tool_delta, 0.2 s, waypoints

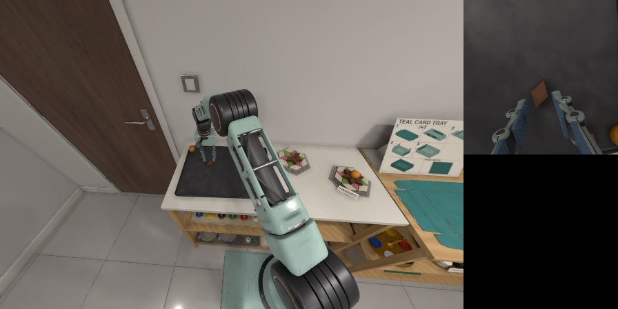R -127 649 585, 1 100 0, -100 1 -1, 38. Base. Camera 714, 0 73 68, 100 0 0

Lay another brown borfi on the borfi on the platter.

R500500510 B500500500
